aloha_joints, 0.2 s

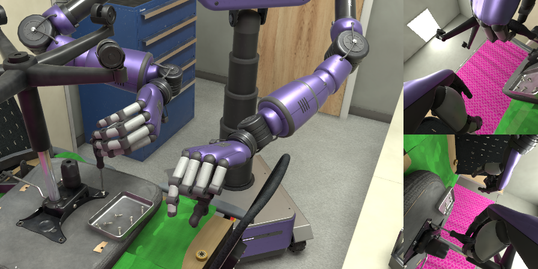R joints 12 64 -56 133 -39 -103 23, 536 -649 913, 19 -96 -23, 98 18 6, 26, tips 26 55 218, 36 106 219, 7 108 219, -21 102 213, -48 106 191. L joints 59 -15 -92 49 119 19 -69, 811 -475 846, 55 -51 -66, -27 64 -72, 45, tips 27 -33 218, 27 -132 220, 11 -76 130, -17 -70 116, -37 -68 104. Torso joints 507. Camera 1647 -705 1605, -81 26 -52, 29 96 2
[1.024, -0.267, -1.605, 0.851, 2.078, 0.326, -1.200, 0.27, 0.027, -0.033, 0.218, 0.027, -0.132, 0.220, 0.011, -0.076, 0.130, -0.017, -0.070, 0.116, -0.037, -0.068, 0.104, 0.214, 1.114, -0.980, 2.325, -0.681, -1.798, 0.400, 0.15, 0.026, 0.055, 0.218, 0.036, 0.106, 0.219, 0.007, 0.108, 0.219, -0.021, 0.102, 0.213, -0.048, 0.106, 0.191, 0.507]

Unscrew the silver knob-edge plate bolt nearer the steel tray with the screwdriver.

[1.024, -0.267, -1.605, 0.851, 2.078, 0.326, -1.200, 0.27, 0.027, -0.033, 0.218, 0.026, -0.131, 0.220, 0.011, -0.076, 0.129, -0.018, -0.071, 0.115, -0.037, -0.068, 0.104, 0.214, 1.116, -0.980, 2.326, -0.679, -1.797, 0.401, 0.06, 0.029, 0.083, 0.210, 0.035, 0.087, 0.212, 0.007, 0.099, 0.215, -0.021, 0.102, 0.213, -0.048, 0.106, 0.191, 0.507]
